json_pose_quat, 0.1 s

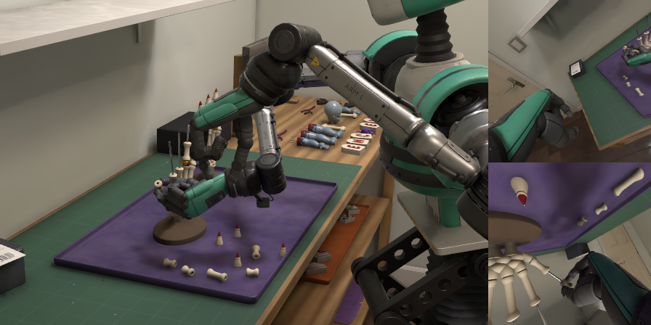R 564 -75 141, 85 -51 16, 48 60 -64, 1, tips 15 35 124, 16 59 125, 7 44 67, -10 42 60, -21 41 54. L 460 300 304, 0 -1 -100, -94 33 0, 10, tips 15 -29 125, 15 -65 126, 6 -43 74, -10 -41 66, -22 -39 60. Base. Camera 489 1299 644, -6 -95 -31, -100 5 3
{"right": {"position": [0.564, -0.075, 0.141], "rotation": [0.618, -0.050, 0.647, -0.443], "gripper": 0.001, "thumb": [0.015, 0.035, 0.124], "index": [0.016, 0.059, 0.125], "middle": [0.007, 0.044, 0.067], "ring": [-0.010, 0.042, 0.060], "little": [-0.021, 0.041, 0.054]}, "left": {"position": [0.460, 0.300, 0.304], "rotation": [0.002, 0.578, -0.816, 0.002], "gripper": 0.010, "thumb": [0.015, -0.029, 0.125], "index": [0.015, -0.065, 0.126], "middle": [0.006, -0.043, 0.074], "ring": [-0.010, -0.041, 0.066], "little": [-0.022, -0.039, 0.060]}, "base": [0.000, 0.000, 0.000]}

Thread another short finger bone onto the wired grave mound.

{"right": {"position": [0.563, -0.078, 0.138], "gripper": 0.000, "thumb": [0.016, 0.039, 0.123], "index": [0.016, 0.055, 0.124], "ring": [-0.010, 0.041, 0.061]}, "left": {"gripper": 0.011, "ring": [-0.010, -0.040, 0.066], "little": [-0.021, -0.039, 0.060]}}
